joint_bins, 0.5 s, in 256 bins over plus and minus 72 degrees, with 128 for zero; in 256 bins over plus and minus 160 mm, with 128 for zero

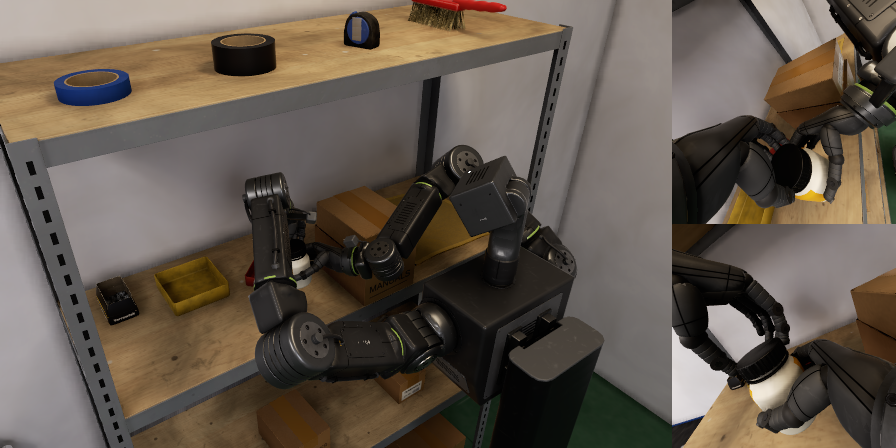R joints 134 -16 -94 104 -131 71 6, 347 309 155, 27 90 -35, 96 -28 1, 60, tips 15 2 104, 17 75 105, 3 75 105, -11 75 102, -23 74 92. L joints 21 118 16 109 143 -78 -18, 345 305 211, -1 -1 -100, -69 72 0, 46, tips -1 -10 102, 20 -68 105, 5 -71 105, -11 -65 103, -23 -65 91. Torso joints 877. Camera -482 768 853, 70 -48 -53, -57 -82 0

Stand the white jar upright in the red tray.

129 132 130 131 130 128 127 253 127 114 126 129 140 127 128 140 128 128 136 128 128 138 123 122 128 126 117 129 125 114 103 135 131 131 127 124 129 127 127 129 128 129 128 128 128 128 127
